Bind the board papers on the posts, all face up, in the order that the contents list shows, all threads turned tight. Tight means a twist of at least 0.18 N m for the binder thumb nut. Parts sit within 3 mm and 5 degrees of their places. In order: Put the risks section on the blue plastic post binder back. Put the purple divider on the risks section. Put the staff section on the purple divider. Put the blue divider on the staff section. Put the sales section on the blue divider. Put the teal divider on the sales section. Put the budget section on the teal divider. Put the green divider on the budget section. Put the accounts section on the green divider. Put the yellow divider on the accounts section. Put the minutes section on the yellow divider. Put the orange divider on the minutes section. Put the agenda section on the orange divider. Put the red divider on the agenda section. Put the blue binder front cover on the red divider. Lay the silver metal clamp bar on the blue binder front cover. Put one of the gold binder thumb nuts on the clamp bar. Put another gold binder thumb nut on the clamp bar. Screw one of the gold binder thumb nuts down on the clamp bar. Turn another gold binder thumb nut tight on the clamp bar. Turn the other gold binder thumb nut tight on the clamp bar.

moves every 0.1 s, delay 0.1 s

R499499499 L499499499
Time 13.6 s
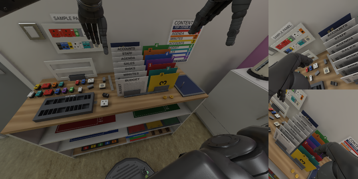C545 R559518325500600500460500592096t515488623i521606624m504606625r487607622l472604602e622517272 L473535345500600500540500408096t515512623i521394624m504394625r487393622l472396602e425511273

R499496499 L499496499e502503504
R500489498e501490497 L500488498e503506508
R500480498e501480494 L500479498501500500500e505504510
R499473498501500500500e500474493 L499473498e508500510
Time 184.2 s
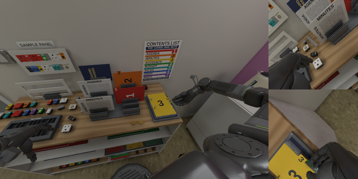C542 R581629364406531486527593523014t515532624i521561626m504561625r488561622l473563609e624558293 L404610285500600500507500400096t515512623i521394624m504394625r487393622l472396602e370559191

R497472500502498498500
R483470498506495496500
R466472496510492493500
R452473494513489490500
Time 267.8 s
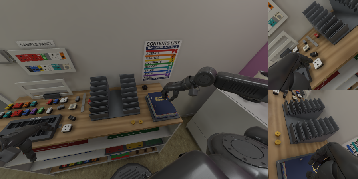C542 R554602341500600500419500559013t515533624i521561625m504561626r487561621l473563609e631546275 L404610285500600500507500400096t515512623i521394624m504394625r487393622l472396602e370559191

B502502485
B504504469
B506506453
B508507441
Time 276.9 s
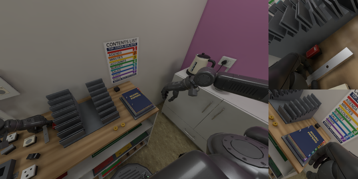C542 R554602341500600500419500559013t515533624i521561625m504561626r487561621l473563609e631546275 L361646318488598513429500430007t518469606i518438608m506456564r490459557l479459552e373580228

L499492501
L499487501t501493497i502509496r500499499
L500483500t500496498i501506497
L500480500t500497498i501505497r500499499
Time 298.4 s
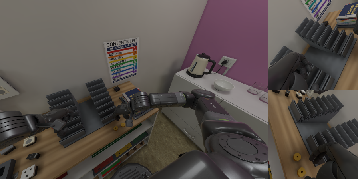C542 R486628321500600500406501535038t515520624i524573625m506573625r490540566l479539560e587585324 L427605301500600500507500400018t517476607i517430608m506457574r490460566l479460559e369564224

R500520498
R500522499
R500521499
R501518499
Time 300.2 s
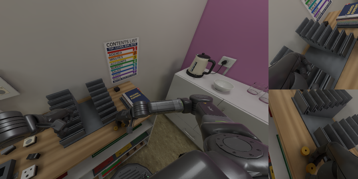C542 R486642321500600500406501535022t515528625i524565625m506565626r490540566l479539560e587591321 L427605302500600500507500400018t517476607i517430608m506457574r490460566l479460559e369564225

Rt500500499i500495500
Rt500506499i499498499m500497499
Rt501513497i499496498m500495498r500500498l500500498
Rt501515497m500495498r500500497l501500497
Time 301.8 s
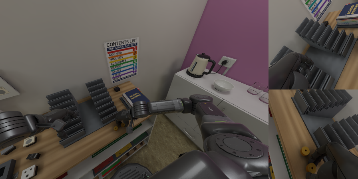C542 R486642321500600500406501535019t515530625i524563625m507564625r490541557l478541552e587591321 L427605302500600500507500400082t517505625i521398625m504419624r490460566l479460559e369564225

Lt499504499m502484500
Rr499502500 Li501498499
hold
R500497500
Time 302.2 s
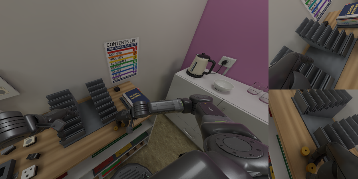C542 R486642321500600500406501535019t515530625i524563625m507564625r490543556l478542551e587591321 L427605302500600500507500400096t515512623i524396625m506394626r490460566l479460559e369564225

R500494500
R500488500
R501482500
R502477501 L502500500
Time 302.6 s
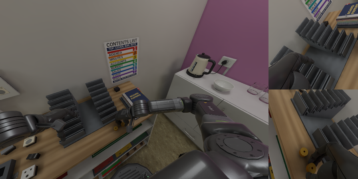C542 R486639321500600500406500535019t515530625i524563625m507564625r490543556l478542551e587590321 L427605302500600500507500400096t515512623i524398626m507394626r490460566l479460559e369564224

R505473505500502500500 L505501501500501500500t500498501i500500499m500503500
R512468514500506500500 L515506504500504500500t500492502i500506500m500508500
R520464524500510500500 L526511507500507500500t500488501i500508499m500511499
R529463534500514500500 L540517511500511500500t500487501i500507499m500511500
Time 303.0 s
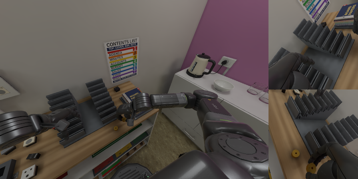C542 R489628325500600500408500540019t515530625i524563625m507564625r490543556l478542551e589586323 L431607303500600500503500400091t515508624i523404627m506399626r490460566l479460559e370565227

R535464542500518500500 L550521514500514500500t500491500i500508499m500512500
R539469547500520500500t501513496i499494498m499492497 L557524516500516500500i500511500m500512500
R540474548500520500500t501515496 L558525517500517500500t500497498i500512500m500512500e525519548
R538478545500519500500t501516495i499493498 L556524516501516500500t500492499i500512500m500512500e527517544
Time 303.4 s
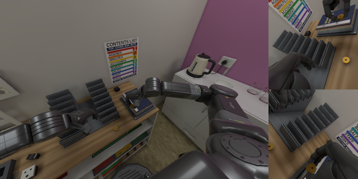C542 R503615341500600500421500561019t515530625i524563625m506564625r490543556l478542551e599576319 L451616308500600499483499401066t515496625i523416625m506415625r490460566l479460559e376572243

R533481540500517500500 L552522514501515499500t500489500i500505500m500507500e528517538
R524487529501513500500 L544519511500512499500t500488500i500505500m500505500e526515531
R515491518501508500500t501515496m500491497 L534514508500510499500t500498500i500502500m500501500
R507495508500504499500 L521509505501506500500t500495499i500506499m500505499r500500499l500500499
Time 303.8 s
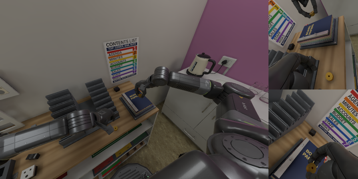C542 R515608356499600500436500577018t515530624i524563625m506564625r490543556l478542551e606570315 L470625314500600499465499406044t515484624i523425625m506424625r490460566l479460559e387578259

L511505502501504500500t500497500i500501500m500502500r499500500l500501500
L504502500t500499500m500500501
R499499498501500500500 Lt500494500i500502500m500502500r500499500
Lt500498500i500499500m499500500
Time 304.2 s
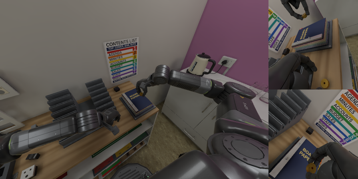C542 R516608357500600499437501578018t515530625i524563625m506564626r490543556l478542551e606569315 L475627315500600500460500408040t515482624i523427625m506426626r490460566l479461559e391580263

Lm500500499
Lm500499500r500500501
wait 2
R498498498 L500498498
hold
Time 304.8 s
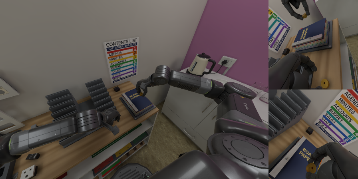C542 R516608357500600500437500578018t515530625i524563625m506564626r490543556l478542551e607569315 L475627315500600500460500408038t515480624i523426625m506427625r490460566l479461559e391581263

hold
R499499499 L499499499
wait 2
L499503499
L499508499
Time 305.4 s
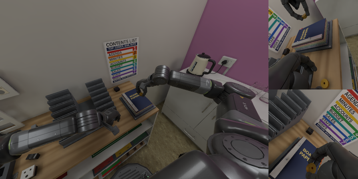C542 R516608357500600500437500578018t515530625i524563625m506564626r490543556l478542551e606569315 L475627315500600500460500408038t515480624i523426625m506427625r490460566l479461559e391580263

L498515498
L497520499
Rt500515495m500491496 L498522499
L498520499
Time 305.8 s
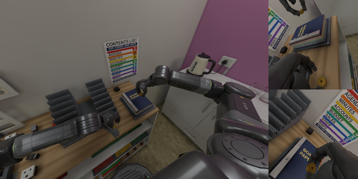C542 R516608357500600500437500578018t515530625i524563625m506564626r490543556l478542551e606569315 L474633315500600500460500408038t515480624i523426625m506427625r490460566l479461559e391584261

L499517498
L499514498
L500510499
L500506499
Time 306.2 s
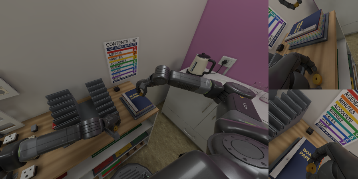C542 R516608357500600500437500578018t515530624i524562625m506564625r490543556l478542551e606569315 L474640314500600500460500408038t515480624i523426625m506427625r490460566l479461559e392588259

hold
L499500499
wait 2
L500499499t500495500i500505500m500505500
hold
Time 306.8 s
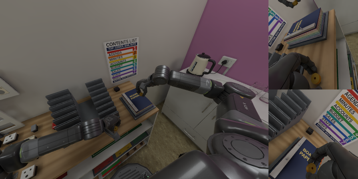C542 R516608357500600500437500578018t515530624i524562625m506564625r490543556l478542551e606569315 L474641315500600500460500408038t515480624i523426625m506427625r490460566l479461559e392589259

Li500505500m500505500
Lt500496500i500505500m500505500
Li500505500m500505500
Lt499497500i500505500m500505500
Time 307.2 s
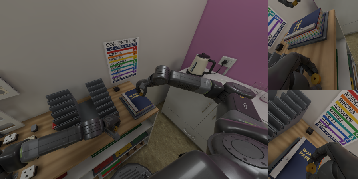C542 R516608357500600500437500578018t515530624i524562625m506564625r490543556l478542551e606569315 L474641315500600500460500408027t516474624i523433625m506433625r490460566l479461559e392589259

Lt499496500i500505500m500505500
Lt500501500i501500500m500505500
Lt500498500i500501500m500501500
Lt501492498i499504499m500502499r500500499l500499499
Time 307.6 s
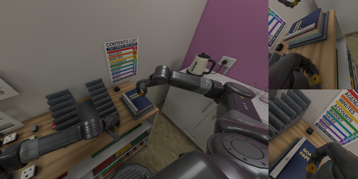C542 R516608357500600500437500578018t515530624i524562625m506564625r490543556l478542551e606569315 L474641315500600500460500408021t515473625i524437626m506438626r490460566l479461559e392589259

Lt501486496i499506498m500504497r500500497l501500497
Lt501489497m500504498l501500497
Lt501489497i499507498m500505498r500500497l501500497
Lr500500497l501500497
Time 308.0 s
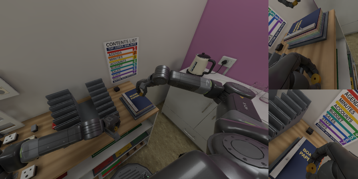C542 R516608357500600500437500578018t515530624i524562625m506564625r490543556l478542551e606569315 L474641315500600500460500408019t515471624i524437625m506438625r490460564l479461557e392589259

Lr500500497
Lr500500497l500500498
Lt501488497m500506498r500500497l500500498
Ll500499498
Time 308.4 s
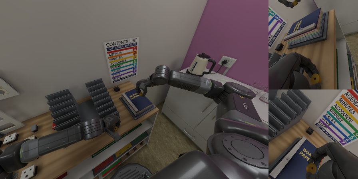C542 R516608357500600500437500578018t515530624i524562625m506564625r490543556l478542551e606569315 L474641315500600500460500408019t515471624i524437625m506438625r490460560l479461554e392589259

L499497499r500499498
L499493499t501487497i499507498m499506498l500499499
L499488499r499499498l500499499e498491504
L499483499
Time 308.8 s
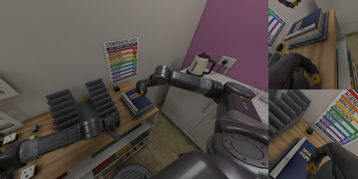C542 R516608357500600500437500578018t515530624i524562625m506564625r490543556l478542551e606569315 L474641315500600500460500408019t515471624i524437625m507438625r491459558l479460552e392589259

L498478499500499500500
L494473499500497500500t502486496i499508498m500506497r500498499l500499500
L485469499500493500500
L475467498500489500500
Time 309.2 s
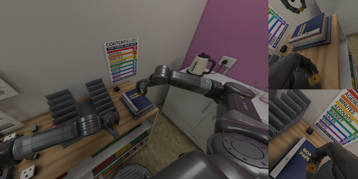C542 R516608357500600500437500578018t515530624i524562625m506564625r490543556l478542551e606569315 L473632315500600500462500408018t515471624i524437626m506439625r490458556l478459551e390584260

L463466498500485500500
L456467498500481500500e479478481
L451469498500479500500e479478478
L452472498500479500500e482481478
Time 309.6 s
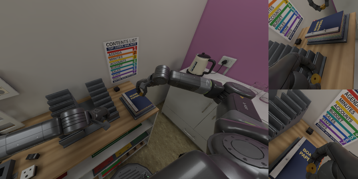C542 R516608357500600500437500578018t515530624i524562625m506564625r490543556l478542551e606569315 L460620314500600500481500402018t515471624i524437626m506439625r490457556l478458551e384576255

L455476498500480500500e484485479
L461479498500483500500
L472485498500488500500
L482489498500492500500
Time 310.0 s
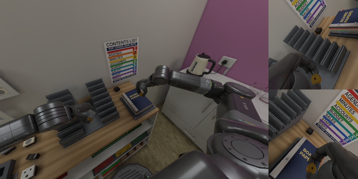C542 R516608357500600500437500578018t515530624i524562625m506564625r490543556l478542551e607569315 L442610314500600500508500400018t515471624i524437626m506439625r490457556l478458551e377570247

L491494499
hold
hold
hold
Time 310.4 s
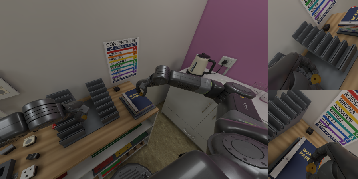C542 R516608357500600500437500578018t515530624i524562625m506564625r490543556l478542551e607569315 L437607314500600500515500401018t515471624i524437626m506439625r490457556l478458551e376568244

hold
hold
B500497501
B501489505
B501477510
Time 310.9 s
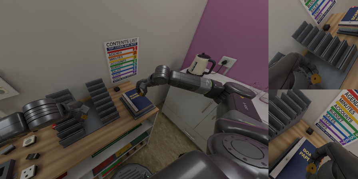C542 R516607357500600500437500578018t515530624i524562625m506564625r490543556l478542551e607569315 L438607314500600500515500401018t515471624i524437626m506439625r490457556l478458551e376568245

B502465514
B503456518
B504449521
B504444523
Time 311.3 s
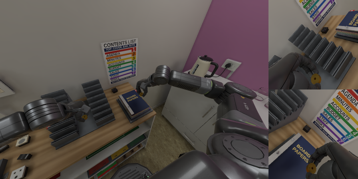C542 R517608357500600500437500578018t515530624i524562625m506564625r490543556l478542551e606569313 L438607315500600500515500401018t515471624i524437626m506439625r490457556l478458551e374568246

B504443524
L498500498500499500500 B504445523
B504451521
L498500498500500500500 B503457518
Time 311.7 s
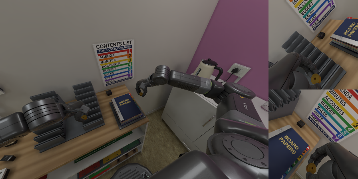C542 R516608357500600500437500578018t515530624i524562625m506564625r490543556l478542551e604569313 L437607314500600500516500401018t515471624i524437626m506439625r490457556l478458551e373568244

Rt501515496i499494499m499490496 B502465515
B502475511
B501487506
hold
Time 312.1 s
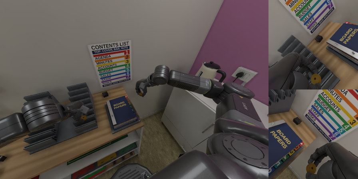C542 R515608357500600500437500578018t515530624i524562626m505563625r490543556l478542551e604569314 L436607314500600500515500401018t515471624i524437626m506439625r490457556l478458551e373568243

L497499498
hold
hold
hold
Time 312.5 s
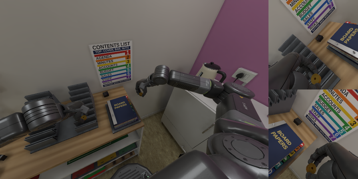C542 R516607357500600500437500578018t515530625i524562626m505563625r490543556l478542551e607569316 L437607314500600500515500401018t515471624i524437626m506439625r490457556l478458551e376568245

hold
hold
hold
R500498498 L499499499
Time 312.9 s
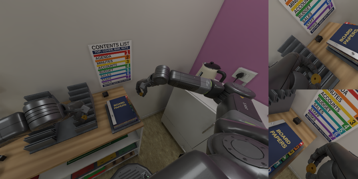C542 R516608357500600500437500578018t515530625i524562626m505563625r490543556l478542551e606569315 L437607314500600500515500401018t515471624i524437626m506439625r490457556l478458551e376568245

R506498496500499500500 L501500500500497500500
R515497493500497500500 L505500501500494500500
R529495487500494500500 L510501503500489500500
R542493481500492500500 L514502505500484500500
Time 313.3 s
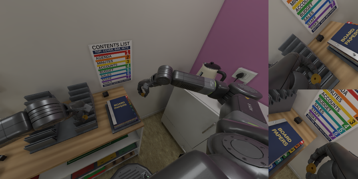C542 R520607355500600500435500576018t515530625i524562626m505563625r490543556l478542551e609568313 L439608315500600500521500402018t515471624i524437626m506439625r490457556l478458551e377569246

R553491476500490500500 L517504506500480500500
R558490473500489500500 L519505507500477500500
R557490474500489500500 L520506508500475500500e531503540
R549491477500490500500 L520505508500475501500e531493539
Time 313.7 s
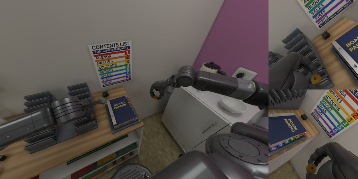C542 R541604346500600500425500567018t515530625i524562626m505563625r490543556l478542551e624555293 L445610318501600500547499412018t515471624i524437626m506439625r490457556l478458551e385572259

R535494484500493500500 L519505509500475501500e533485538
R522496490500495500500 L519505510500474500500e534482535
R510498495 L519506510500474500500e535481532
R503498498499499500500 L520505510500475500500e536482529
